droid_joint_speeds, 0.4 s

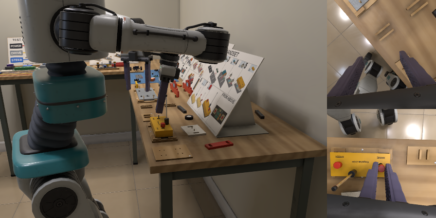R joints 82 17 -89 101 -86 87 107, 350 5 74, -19 8 -98, 39 92 0, 15. L joints 108 60 -112 127 -87 80 -71, 359 242 103, 0 1 -100, 70 -72 0, 80. Torso joints 367. Base. Camera -82 -941 401, 41 86 -30, 90 -43 -2

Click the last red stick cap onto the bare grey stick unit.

[-0.04, 0.00, -0.03, 0.01, -0.04, -0.03, 0.00, 0.93, 0.00, 0.00, 0.00, 0.00, 0.00, 0.00, 0.00, 0.38, 0.000, 0.000, 0.000, 0.000]
